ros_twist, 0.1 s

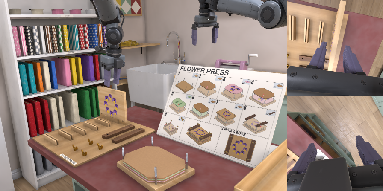R 662 -126 1200, 16 -3 -99, -2 -100 3, 94. L 621 343 1051, 17 11 -98, 49 -87 -1, 40. Base. Camera -509 491 1286, 94 -24 -26, -26 -96 -4

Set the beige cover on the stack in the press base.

right_twist: {linear: {x: 0.000, y: 0.000, z: 0.000}, angular: {x: 0.00, y: 0.00, z: 0.00}}
right_gripper: {position: 0.094}
left_twist: {linear: {x: 0.002, y: 0.004, z: -0.028}, angular: {x: 0.04, y: -0.02, z: 0.00}}
left_gripper: {position: 0.040}
cmd_vel: {linear: {x: 0.000, y: 0.000}, angular: {z: 0.00}}
